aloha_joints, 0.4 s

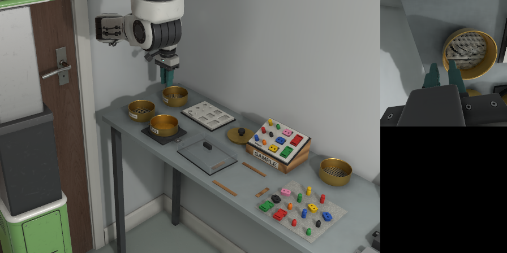R joints -91 70 100 63 -76 -73 14, 656 450 72, 0 0 -100, 18 -98 0, 20. Torso joints 532. Base. Camera -380 -1149 1076, 50 68 -54, 82 -57 4
[-1.591, 1.230, 1.746, 1.103, -1.333, -1.267, 0.236, 0.22, 0.532, 0.000, 0.000, 0.000]

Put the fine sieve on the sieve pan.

[-1.563, 1.168, 1.747, 1.018, -1.302, -1.217, 0.276, 0.21, 0.532, 0.000, 0.000, 0.000]
